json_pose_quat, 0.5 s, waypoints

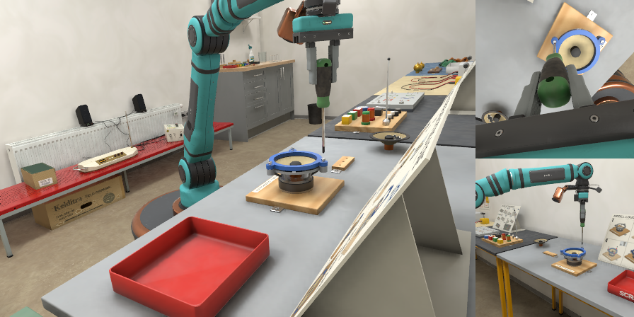R 850 -75 275, 0 0 -100, -43 -90 0, 32. Camera 1368 -647 346, -80 53 -30, 57 82 -8
{"arm": {"position": [0.850, -0.075, 0.275], "rotation": [0.002, 0.975, -0.222, 0.001], "gripper": 0.032}}

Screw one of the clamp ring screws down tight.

{"arm": {"position": [0.849, -0.074, 0.258], "rotation": [0.001, 0.971, -0.239, 0.000], "gripper": 0.022}}
